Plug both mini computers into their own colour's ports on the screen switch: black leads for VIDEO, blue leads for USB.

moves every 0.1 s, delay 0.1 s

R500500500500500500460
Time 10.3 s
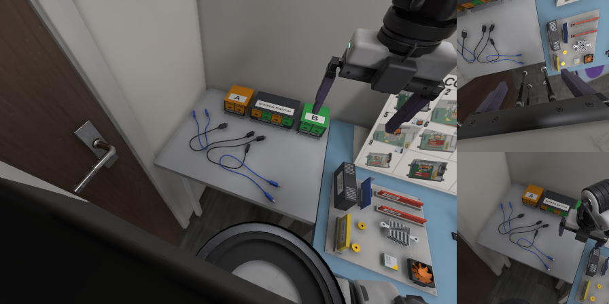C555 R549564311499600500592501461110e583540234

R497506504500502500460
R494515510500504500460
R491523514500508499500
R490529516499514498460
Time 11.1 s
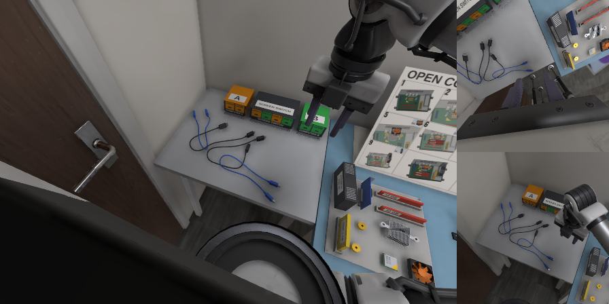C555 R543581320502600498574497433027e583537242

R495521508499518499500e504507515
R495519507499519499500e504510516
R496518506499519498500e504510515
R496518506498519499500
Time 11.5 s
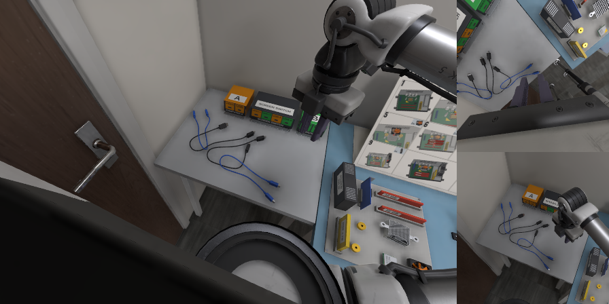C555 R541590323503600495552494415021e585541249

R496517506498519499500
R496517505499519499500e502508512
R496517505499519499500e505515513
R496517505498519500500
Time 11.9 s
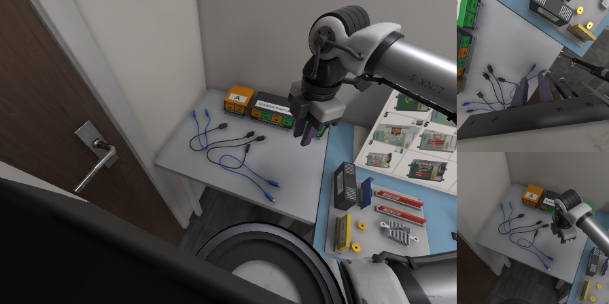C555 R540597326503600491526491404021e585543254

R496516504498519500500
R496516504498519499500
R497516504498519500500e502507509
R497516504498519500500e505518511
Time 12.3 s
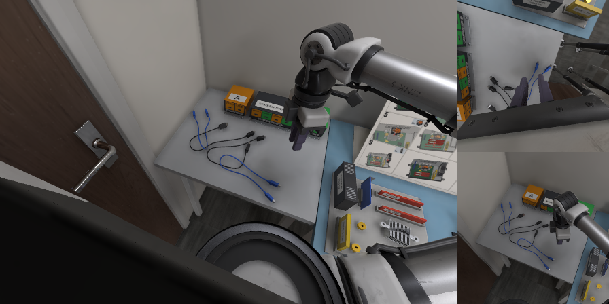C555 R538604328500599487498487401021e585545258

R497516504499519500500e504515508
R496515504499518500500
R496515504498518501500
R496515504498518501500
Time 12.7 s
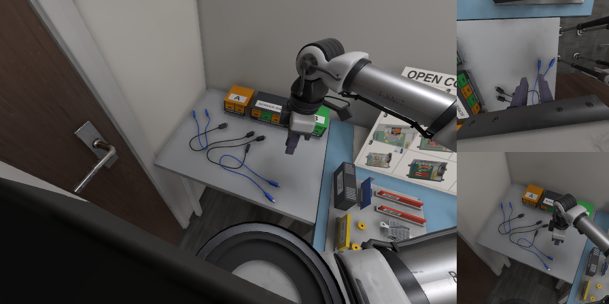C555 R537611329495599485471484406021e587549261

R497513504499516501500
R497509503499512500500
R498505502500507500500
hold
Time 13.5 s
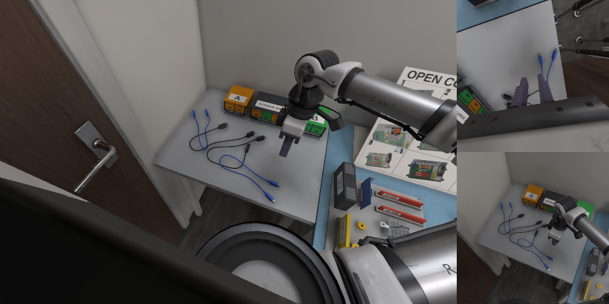C555 R535616330492598485454483413021e587550262

R496522480
R494528475
R494530473
R495529474
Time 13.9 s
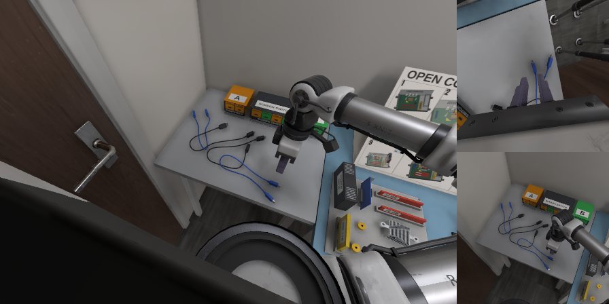C555 R533627320492598485454483413021e589554256

R496523479
R497516485
R498508492
hold
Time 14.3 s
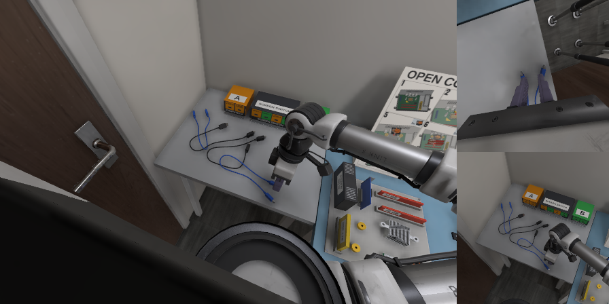C555 R532635314492599485454483413021e590557252

hold
hold
R501502506497500502495
R501505512495500503500
R501508517494500503500
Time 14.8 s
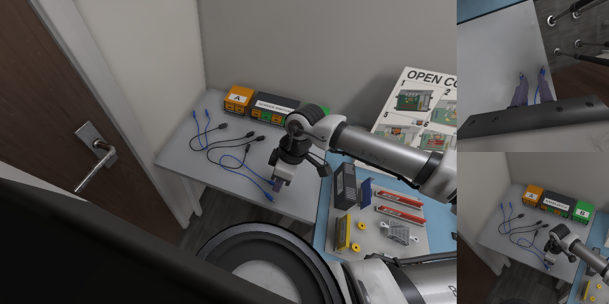C555 R532635315490598482454480413021e590559255

R500508518494500503500
R500509513495500502500
R501510507
R501509503
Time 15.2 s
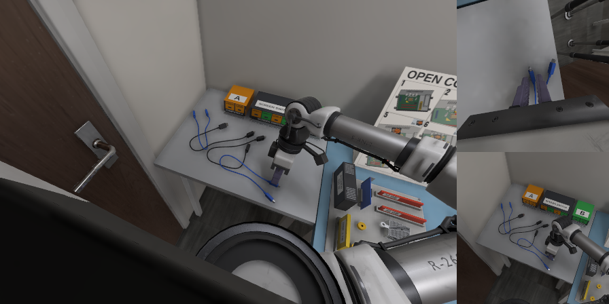C555 R532639321487596474455471415016e589562263

R500508501499500501500
R499506499493500504500
R499504497489500506500
R498504495491500504500
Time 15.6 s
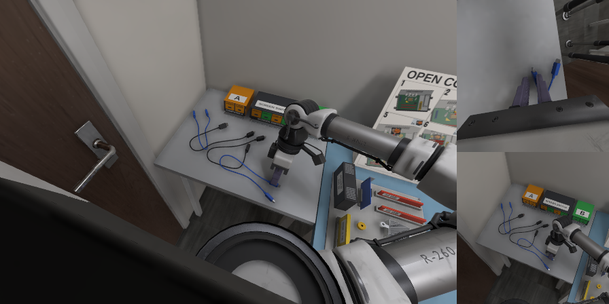C555 R532642322483593468457464417016e589565267

R497504494497500501500
R498505496506500497500
R499505499513500494500
R500505500515500492500
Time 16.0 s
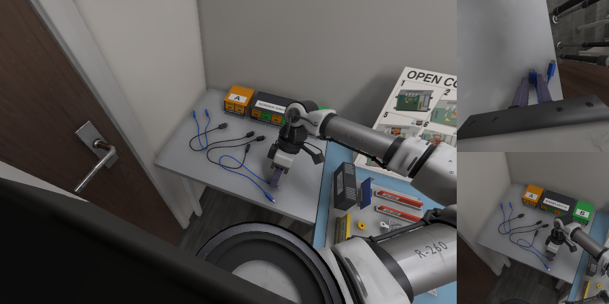C555 R531642320483593468457464417017e590564264

R500505499515500492500
R499506498516500492500
R497505496514500493500
R498501496509500496500
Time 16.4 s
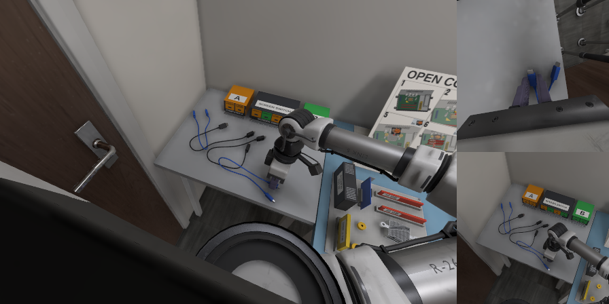C555 R531644319495599490454489412016e590560258

hold
hold
R499500501500500500484
hold
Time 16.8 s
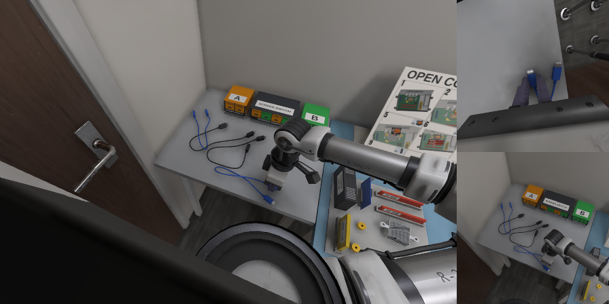C555 R530644318497600495453494412016e590560256

R500500500
hold
hold
hold
R501489502500496500500
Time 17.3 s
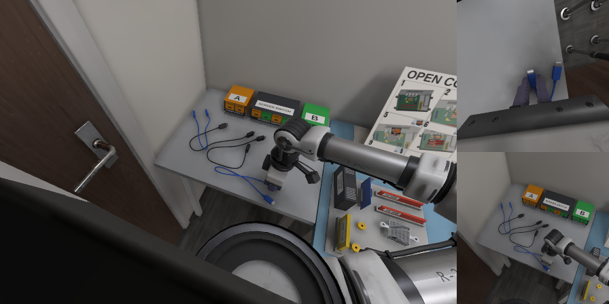C555 R530644318497600495453494412014e590560256

R501477505500492500500
R503468509500488500500
R504465512500485499500
R505470516500482499500
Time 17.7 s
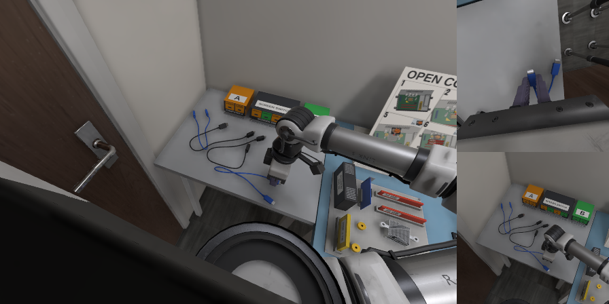C555 R531634321498600495466495406014e589554256

R505479518499481499500
R506487519499482500500
R507492520500482500500
R507495521500482500500
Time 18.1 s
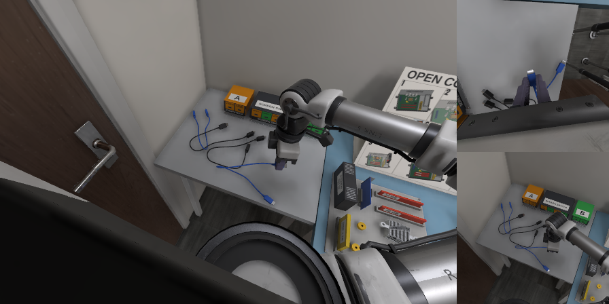C555 R534625329500600494492494400014e588553261

R507498521500482499500
R506500521501482499500
R507500521501481499500
R507499521500481500500
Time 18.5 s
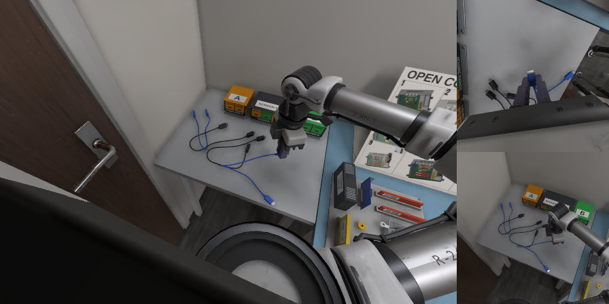C555 R537624338502600495519495402014e587555267

R506499521500482500500
R506500522500482499500
R507500522500481499500
R507499521500481500500
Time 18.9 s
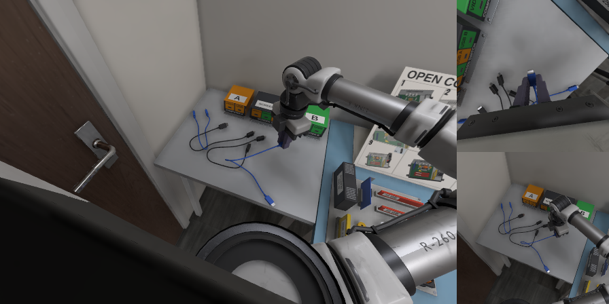C555 R539624347504600496546494411014e586557274

R506499521501482500500
R506500521501482500500
R506500521501482499500
R506500522500482499500
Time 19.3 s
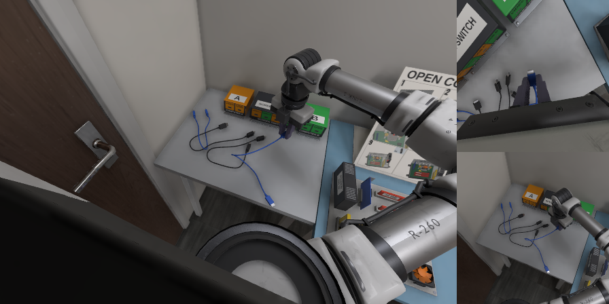C555 R543624356505600498568495427014e584559279

R506499522500481500500
R507501522500481500500
R507504521501482500500
R506515519501484500500
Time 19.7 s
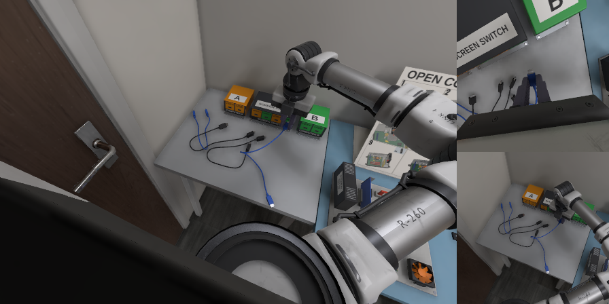C555 R545624365505600499585495448014e582561285

R505526517501487500500
R503528512500493499500
R502524505500498499500
R500513501
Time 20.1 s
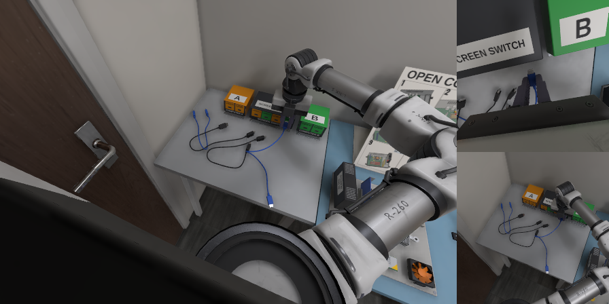C555 R547634371506600500592495462014e581567289

R500505500
hold
hold
R502500503499500500500
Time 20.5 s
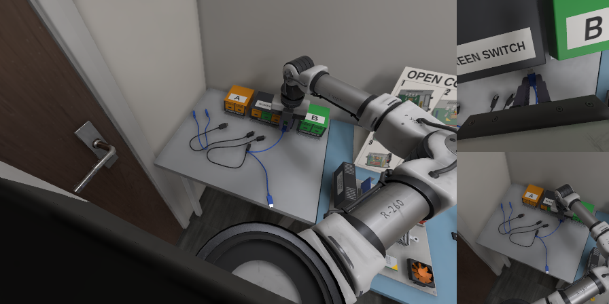C555 R547637371506600501592495462014e581568289

R505500506
R504500506499501501500
R502500504
R501501503500500500500
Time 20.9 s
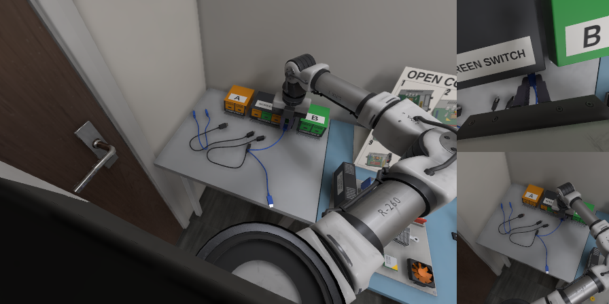C555 R549637374505600499592495461014e580568291

R501502502
R501501502
R501501502
R502501505501500499500
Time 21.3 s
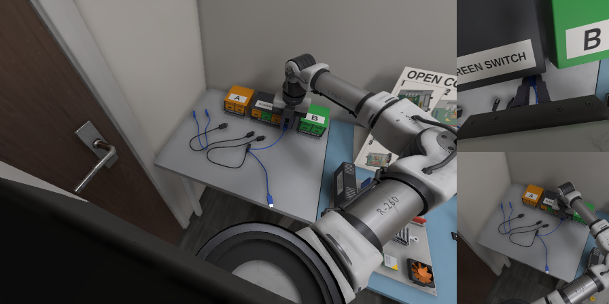C555 R549637374505600499592495461014e580568291

R503500507
R505500509502500499500
R505501510503500499500
hold
